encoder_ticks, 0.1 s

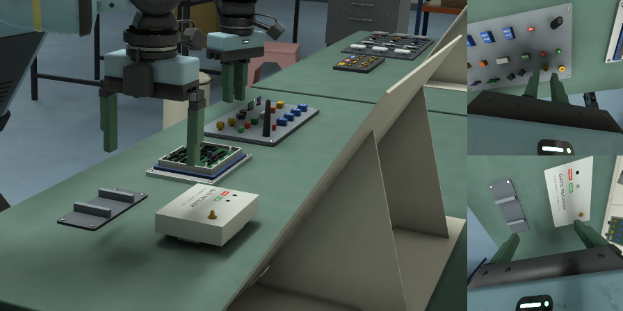R joints 133 39 -96 78 -82 92 -54, 610 -268 114, 1 0 -100, 100 5 1, 109. L joints 142 48 -111 111 -80 79 40, 492 237 71, 1 0 -100, -33 -94 0, 23. Torso joints 326. Base. Camera 1104 -1095 412, -39 87 -30, 90 43 5
3562,2491,953,2938,1111,3091,1436,109,3666,2600,781,3309,1136,2949,2502,23,326,0,0,2048

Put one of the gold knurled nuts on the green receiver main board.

3562,2491,953,2938,1111,3091,1435,109,3660,2596,778,3306,1133,2944,2649,23,326,0,0,2048
